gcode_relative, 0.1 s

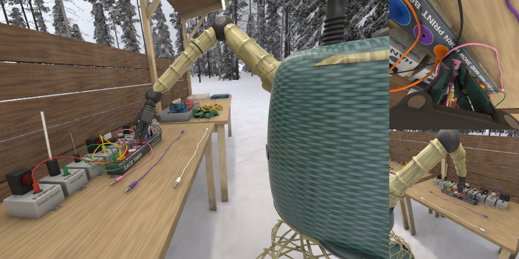R 814 -260 94, 36 29 -89, -62 78 0, 12. Base. Camera 251 591 368, 28 -92 -26, -96 -26 -9

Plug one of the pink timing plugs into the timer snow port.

G91 G1 X0.0 Y-0.3 Z-2.2 A0.0 B0.0 C0.0 S6.4
